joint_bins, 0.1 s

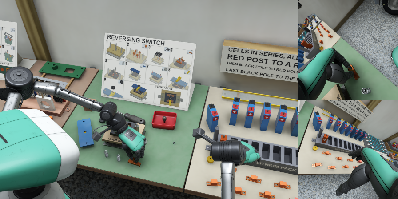R joints 74 65 -39 109 -113 89 -147, 535 -308 1069, 0 0 -100, 100 0 0, 96, tips 15 -12 123, 21 106 124, 4 106 125, -13 107 122, -28 104 102. L joints 113 48 -117 113 111 -37 -28, 440 55 881, -1 -1 -100, -19 98 0, 0, tips 15 -37 124, 16 -55 126, 6 -44 69, -10 -40 61, -21 -40 54. Torso joints 224. Base. Camera -41 -550 1926, 50 52 -69, 68 -73 -5

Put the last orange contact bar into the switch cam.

128 128 128 128 128 128 128 255 128 128 128 128 128 128 128 128 128 128 128 128 128 128 128 133 130 130 129 133 123 127 0 128 128 128 128 128 128 128 128 128 128 128 128 127 128 127 128 128 128 128
